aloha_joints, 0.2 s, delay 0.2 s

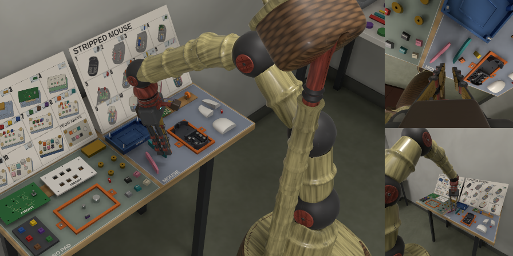R joints -19 14 25 89 -7 66 -19, 526 138 66, -20 -19 -96, 67 -74 1, 20. Torso joints 46. Base. Camera -556 874 1327, 59 -46 -67, -57 -82 6
[-0.333, 0.245, 0.444, 1.553, -0.129, 1.153, -0.329, 0.15, 0.046, 0.000, 0.000, 0.000]

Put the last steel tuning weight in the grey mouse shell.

[-0.538, 0.304, 0.424, 1.487, -0.156, 1.181, -0.404, 0.15, 0.046, 0.000, 0.000, 0.000]
